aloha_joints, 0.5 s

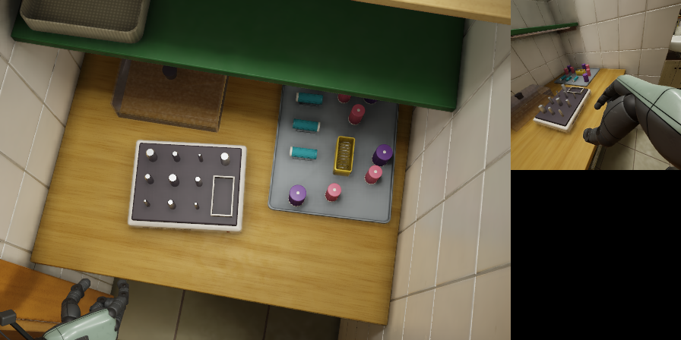R joints -32 -9 122 -48 -82 114, 539 95 1019, 68 20 -71, 29 -96 0, 32, tips 20 21 149, 20 91 150, 8 53 90, -14 48 80. Torso joints 762. Base. Camera 534 -216 2273, 25 8 -97, 31 -95 0
[-0.563, -0.160, 2.131, -0.830, -1.434, 1.991, 0.28, 0.020, 0.021, 0.149, 0.020, 0.091, 0.150, 0.008, 0.053, 0.090, -0.014, 0.048, 0.080, 0.762, 0.000, 0.000, 0.000]

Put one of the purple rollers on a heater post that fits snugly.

[-0.561, -0.162, 2.134, -0.829, -1.433, 1.989, 0.27, 0.020, 0.021, 0.149, 0.020, 0.091, 0.150, 0.008, 0.053, 0.090, -0.014, 0.049, 0.080, 0.762, 0.012, -0.001, -0.214]
